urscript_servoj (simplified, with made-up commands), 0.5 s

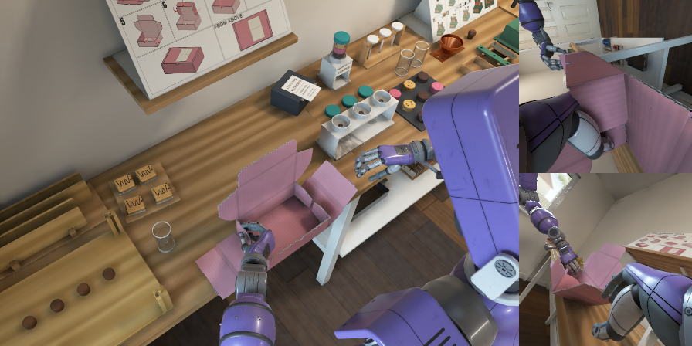R joints 14 45 -6 82 124 -62 -91, 424 -252 89, 30 56 -77, 37 68 64, 44, tips 15 17 124, 21 76 125, 4 76 125, -12 77 121. L joints 29 43 -50 98 43 -12 -79, 496 122 39, 90 0 -43, 5 99 9, 0, tips 14 -35 124, 21 -47 125, 3 -46 124, -12 -46 121. Torso joints 527. Base. Camera 25 455 1121, 46 -36 -81, -60 -80 2
right: servoj([0.2388, 0.7786, -0.1055, 1.4254, 2.1562, -1.0873, -1.5855])
right: rq_move(138)
right: set_thumb([0.015, 0.017, 0.124])
right: set_index([0.021, 0.076, 0.125])
right: set_middle([0.004, 0.076, 0.125])
right: set_ring([-0.012, 0.077, 0.121])
left: servoj([0.5006, 0.7574, -0.8651, 1.7026, 0.7589, -0.2121, -1.3831])
left: rq_move(255)
left: set_thumb([0.014, -0.035, 0.124])
left: set_index([0.021, -0.047, 0.125])
left: set_middle([0.003, -0.046, 0.124])
left: set_ring([-0.012, -0.046, 0.121])
set_torso([0.527])
set_base([0.000, 0.000, 0.0000])

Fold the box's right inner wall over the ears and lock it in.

right: servoj([0.2427, 0.7278, -0.1022, 1.3589, 2.1560, -1.1009, -1.6502])
right: rq_move(139)
left: servoj([0.4972, 0.7524, -0.8766, 1.6828, 0.7557, -0.1866, -1.3943])
left: set_thumb([0.018, -0.073, 0.103])
left: set_index([0.018, -0.020, 0.109])
left: set_middle([0.005, -0.038, 0.120])
left: set_ring([-0.012, -0.044, 0.120])
set_base([0.000, 0.000, -0.0001])
